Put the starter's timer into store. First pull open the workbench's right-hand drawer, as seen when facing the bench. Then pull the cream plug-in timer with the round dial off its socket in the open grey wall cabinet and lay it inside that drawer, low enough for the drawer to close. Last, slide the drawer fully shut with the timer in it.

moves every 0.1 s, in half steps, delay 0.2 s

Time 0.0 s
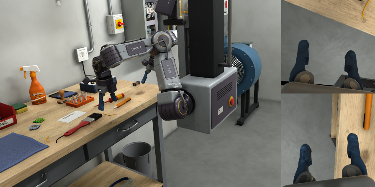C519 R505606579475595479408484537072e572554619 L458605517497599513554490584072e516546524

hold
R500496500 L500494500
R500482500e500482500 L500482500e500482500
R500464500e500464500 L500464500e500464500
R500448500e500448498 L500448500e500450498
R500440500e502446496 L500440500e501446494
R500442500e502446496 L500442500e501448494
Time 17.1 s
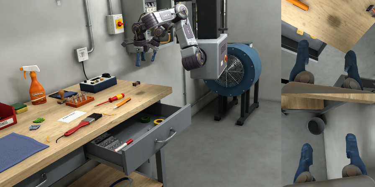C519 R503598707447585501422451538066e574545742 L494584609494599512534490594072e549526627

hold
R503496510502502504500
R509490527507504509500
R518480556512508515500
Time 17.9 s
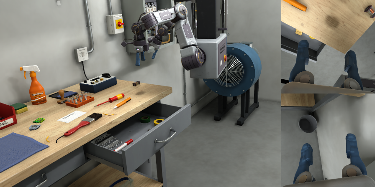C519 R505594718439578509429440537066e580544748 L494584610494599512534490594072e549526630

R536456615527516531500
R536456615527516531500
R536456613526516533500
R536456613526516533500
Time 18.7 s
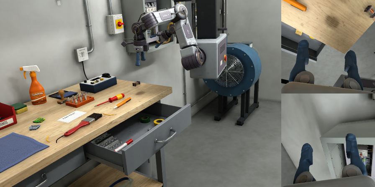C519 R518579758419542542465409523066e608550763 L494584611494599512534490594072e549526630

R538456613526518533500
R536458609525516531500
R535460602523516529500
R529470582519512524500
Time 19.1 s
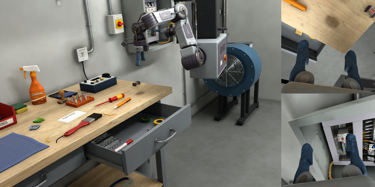C519 R525570780418515555488401509066e623569770 L494584611494599512534490594072e549526630

R522478559514510518500
R513488532
hold
hold
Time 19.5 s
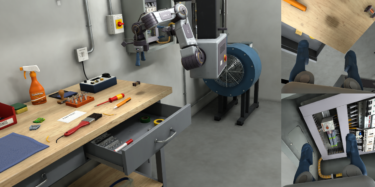C519 R528566791421502561499400501066e629578770 L494584611494599512534490594072e549526630

hold
R489500511
R475504523500500500496
R452508547
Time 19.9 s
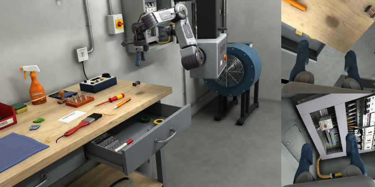C519 R529566792421500561500400500066e630580770 L494584611494599512534490594072e549526630

R434510567500500500493
R420512582
R416512585
R414508581
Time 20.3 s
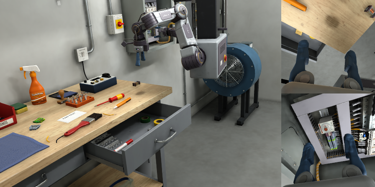C519 R520567801421501562499400501059e626576771 L494584611494599512534491594072e549526630

R418504571
R429502557
R443500544
R460500530
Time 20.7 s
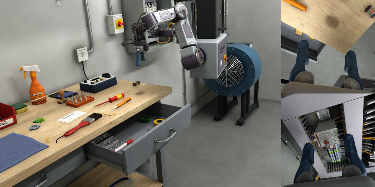C519 R505569815421501562499400501059e611569772 L494584611494599512534491594072e549526630

R476500519
R487500509
hold
R498500500
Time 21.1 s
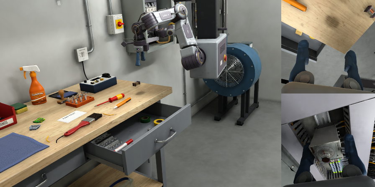C519 R498569820421501561500400500059e601567770 L494584611494599512534491594072e549526630

R500500500500500500460
R500500500500500500460
R500500500500500500460
hold
R500500500500500500460
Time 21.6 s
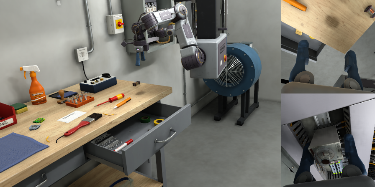C519 R498569820421501561500400500057e601567770 L494584611494599512534490594072e549526630

R500498500500500502460
R500498500500500502490
R500498500500500502490
R500498500500500502490
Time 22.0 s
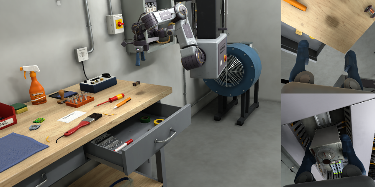C519 R498569820421501561500400500047e601567770 L494584611494599512534490594072e549526630

hold
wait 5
R500496502
hold
hold
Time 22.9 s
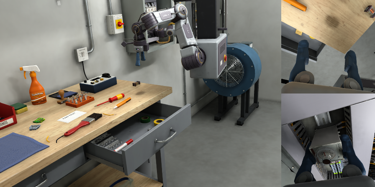C519 R498569820421501561500400500046e601567770 L494584610494599512534490594072e549526630

hold
R504496498
R509496495
R517496488
R527496479
R542496468
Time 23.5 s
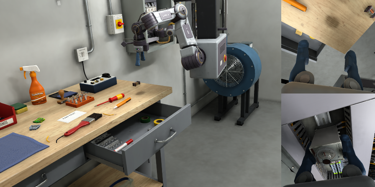C519 R498569820421501561499400500046e601567770 L494584611494599512534490594072e549526630

R551498461
R553500458
R566502447498500498500
R580506436491498493500
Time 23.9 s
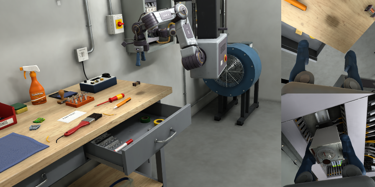C519 R504568816421500562501400500046e608568771 L494584610494599512534490594072e549525630

R584510433483496488500
R584512431474494483500
R584514431466494480500
R578518428460494477500
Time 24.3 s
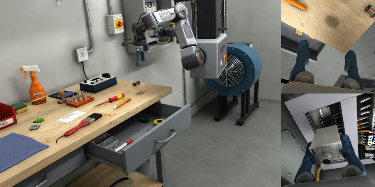C519 R517569806421505561498400505046e622573771 L494584610494599512534490594072e549526630

R568520429458496475500
R544522426457496473500
R521522422457496473500
R491526417457496473500e458434493
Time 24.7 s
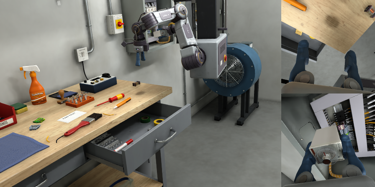C519 R531571793420526554486404525046e629575770 L494584610494599512534490594072e549526630

R469528414457494473500
R452530410456494475500
R442528409456494475500
R440528407458494475500
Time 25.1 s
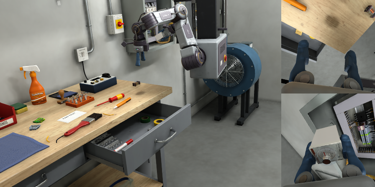C519 R531575779425550542471417548046e623565769 L494584611494599512534490594072e549526630

R438528407458494475500e427440472
R440528407458494477500e425450469
R440528409456494477500
R440526407456492477500
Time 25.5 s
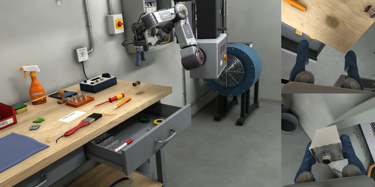C519 R521580763432570524458437565046e610553765 L494584611494599512534491594072e549526630

R440526407456492477500
R440526407458492477500
R440524407458494477500
R442522409458494477500
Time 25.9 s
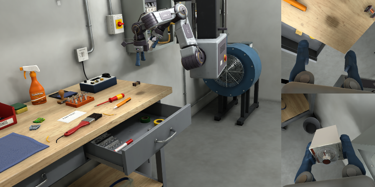C519 R510585747443582502448462577046e596547759 L494584611494599512534491594072e549526630

R445522415460494479500
R455518433470496485500
R469512452479496490500
R485506474489498495500
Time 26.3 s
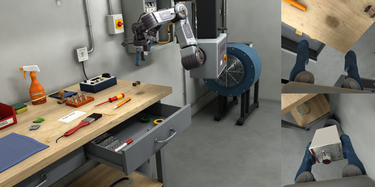C519 R499589729456587477441492581046e579548751 L494584611494599512534491594072e549526630

R493504489494500497500
R498502498
hold
hold
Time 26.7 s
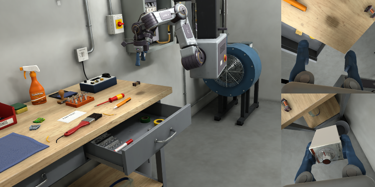C519 R496590725460587471441499580046e576548750 L494584611494599512534491594072e549525630

B499501500
B497505500
B492511501
B487517501
B483523501
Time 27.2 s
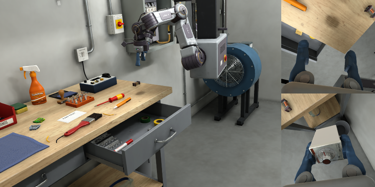C519 R496591724460587471441500581046e576549749 L494584610494599512534490594072e549525629

B479529501
B476534501
B472539501
B469543502
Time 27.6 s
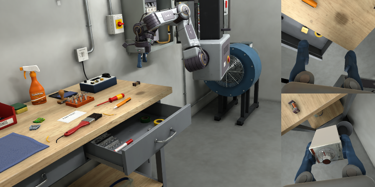C519 R498591712460587470440500580046e578549738 L497584598494599512533490594072e551526617

B466547502
B463550502
B461553502
B459556502
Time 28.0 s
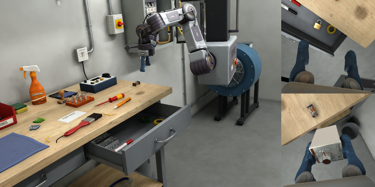C519 R502591690460587470440500580046e581548716 L501584576494599512533490594072e556525595

B458558502
B458558502
B458559502
B457559502
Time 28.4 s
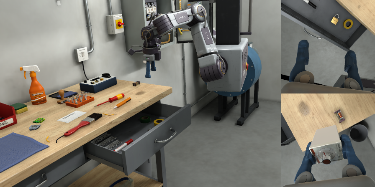C519 R507591660460587470440500580046e586548686 L507584546494599512532490594072e561525566

B457558502
B458557502
B460555502
B462552502
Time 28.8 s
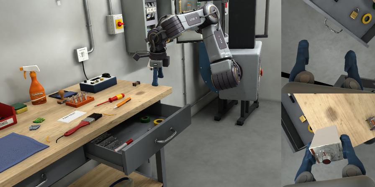C519 R513591629460587470439500579046e592548656 L513584515494599512532491594072e568525535

B464549502
B467546502
B470542502
B473537502
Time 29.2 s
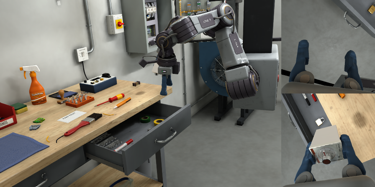C519 R518591601460587469439500579046e597548628 L519584487494599512531490594072e574525507

B477532501
B480527501
B484521501
B489515501
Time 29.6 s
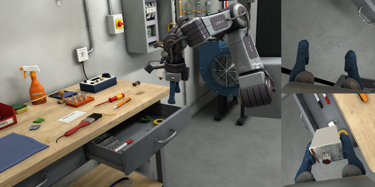C519 R522591580461587469438500579046e601548608 L524584466494599512531490595072e578525487

B493510500
hold
hold
hold
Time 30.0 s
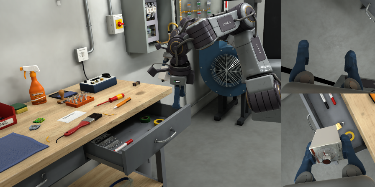C519 R524591571461587469438500579046e603548599 L526584457494599512531490595072e580525479

hold
hold
R493512493498498502500
R483530486495496506500
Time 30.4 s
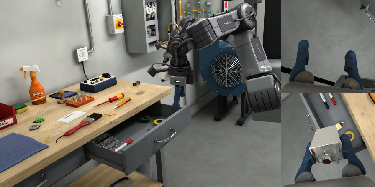C519 R524591572461587469438500579046e603549599 L526584458494599512531490595072e580525478

R467558474489492511500
R452582462484488516500
R441600453482486520500
R435608449479486522500
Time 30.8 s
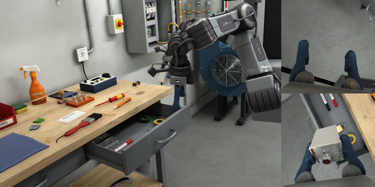C519 R522595569459585466436500577046e601552601 L526584457494599512531490595072e580525478

R435612449479486524500
R435612449477486524500
R439614451479486522500
R445616454482488518500
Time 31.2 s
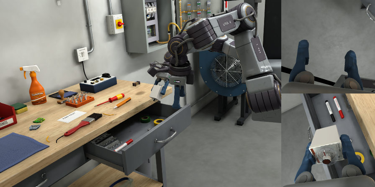C519 R511614561454575453430501571046e594566602 L526584457494599512531491595072e580526478

R456618461486490515500
R467620468
R478614477497498506500
R486606484500500504500
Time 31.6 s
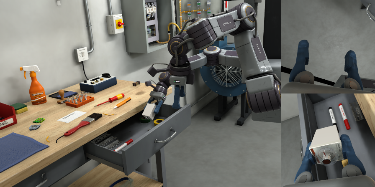C519 R500636552451563440423501564046e584586596 L526584457494599512531491595072e580526478

R491590491
R496574498
R504558504
R509544511
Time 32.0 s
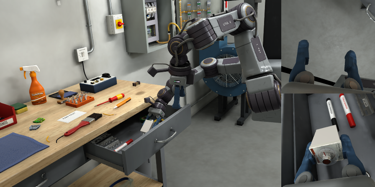C519 R498653549450562439423500564046e582595591 L526584457494599512531491595072e580526478

R514538516
R514532520
R516536520
R515534514504500496513
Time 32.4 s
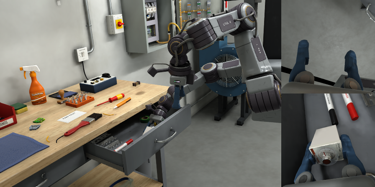C519 R498660550449560439423500564046e582600589 L526584457494599512531491595072e580525478

R508526505503500494500
R506520503
hold
hold
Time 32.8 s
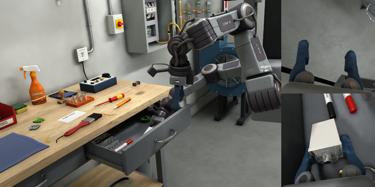C519 R500664553449560438423500564047e584602591 L526584457494599512531490595072e580525478

hold
hold
hold
hold
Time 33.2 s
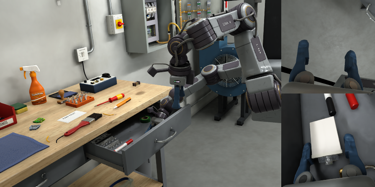C519 R500665553450561439423500564060e583603590 L526584457494599512531490595072e580526478

hold
R502486502
R505468507
R509438513
R512412517
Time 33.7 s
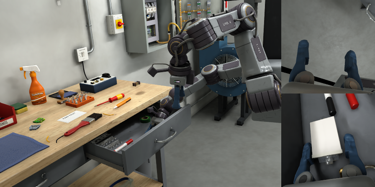C519 R501665553450562439423500564060e583602590 L526584457494599512531490595072e580525478

R516392520
R520386520502500500495
R526394517506500501500
R537412512512500501484
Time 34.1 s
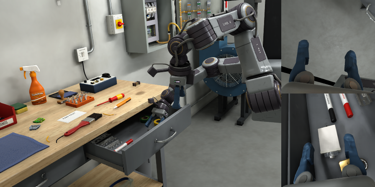C519 R502652555449562440423500564060e586593598 L526584457494599512531490595072e580525478

R554440504522502502500
R569466498532504504476
R579488493540504506500e543456531
R586498489545504507479e534458520
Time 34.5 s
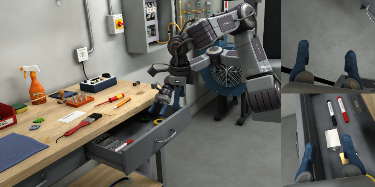C519 R508635558448565444424495565047e593581606 L526584457494599512531490595072e580525478

R588502490548504505500e525460511
R590506490548506505482
R586512489547506507500
R580522491545506507490
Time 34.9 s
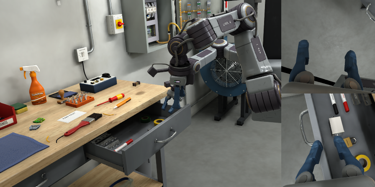C519 R523634556444574464427475563019e599573610 L526584457494599512531490595072e580525478

R565542493541506509500
R549564495537506510500
R532592498533506512500
R518610498531506513500
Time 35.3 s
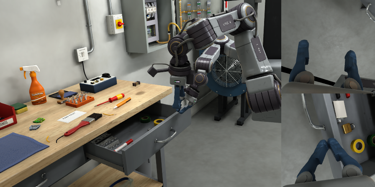C519 R537637555439578487431455556000e598568607 L526584457494599512531490595072e580525478

R504612502525506513500
R493600509521506512500
R478572520513504508500
R464544532509502505500
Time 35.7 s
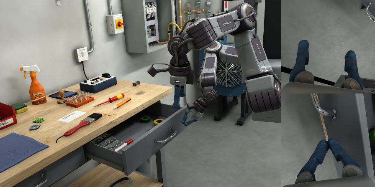C519 R541655555433574504437440549000e587576598 L526584457494599512531491595072e580526478

R447518544507502507500
R432506555509502509500
R418498565513504513500
R401496579518504518500
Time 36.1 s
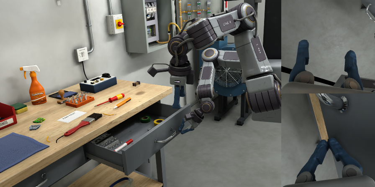C519 R535665559430570510441434546000e585583596 L526584457494599512531491595072e580526478

R394492587520504520500
R394492587522504523500
R396492585520504520500
R396492583518504518500
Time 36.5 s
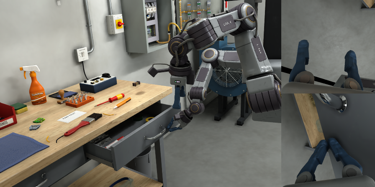C519 R521665571424563518448425541000e584583595 L526584457494599512531491595072e580526478

R401492579513504513500
R407492574507502509500
R423492562
R438494549
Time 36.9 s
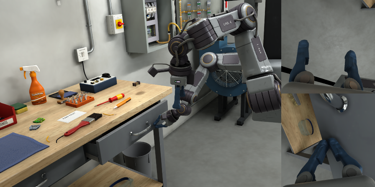C519 R503665584418552526457416533000e581587591 L526584457494599512531491595072e580526478

R454494537
R465496528
R473496521
R482498514
